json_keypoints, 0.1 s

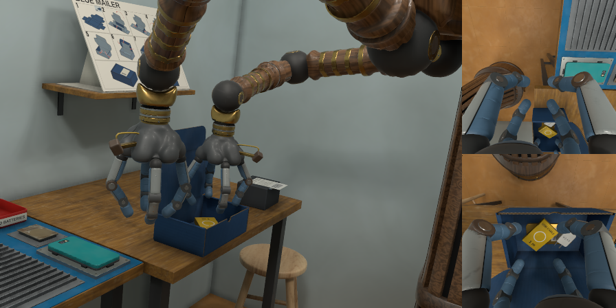R 530 109 899, 2 0 -100, 69 73 2, 100, tips 0 -60 179, 60 0 179, 0 60 179, -62 0 179. L 481 454 967, 0 0 -100, 68 73 0, 56, tips 0 38 179, 38 0 179, 0 -38 179, -38 0 179. Base. Camera -119 1210 1309, 48 -85 -21, -86 -50 11
{"right": {"points": [527.7, 108.3, 1019.0, 488.9, 65.1, 898.1, 571.1, 152.5, 900.0], "thumb": [0.0, -59.6, 178.6], "index": [60.4, -0.1, 179.0], "middle": [-0.2, 60.0, 179.2], "ring": [-61.9, 0.1, 179.3]}, "left": {"points": [480.9, 454.6, 1087.0, 507.1, 482.1, 967.0, 454.8, 426.4, 967.1], "thumb": [0.0, 37.8, 179.1], "index": [37.9, -0.1, 178.9], "middle": [0.4, -38.2, 178.8], "ring": [-38.1, -0.4, 179.2]}, "base": [0.0, 0.0, 0.000]}

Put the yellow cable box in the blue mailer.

{"right": {"points": [525.0, 109.4, 1028.3, 485.7, 65.8, 907.6, 568.0, 153.3, 909.0], "thumb": [0.0, -59.7, 178.5], "index": [60.3, -0.1, 179.0], "middle": [-0.2, 60.2, 179.2], "ring": [-59.7, 0.1, 179.3]}, "left": {"points": [480.9, 454.7, 1087.0, 507.2, 482.3, 966.9, 454.8, 426.6, 967.0], "thumb": [0.0, 38.0, 179.1], "index": [38.6, -0.1, 178.9], "middle": [0.4, -38.5, 179.3], "ring": [-38.4, -0.4, 179.2]}, "base": [-0.1, 0.1, 0.000]}
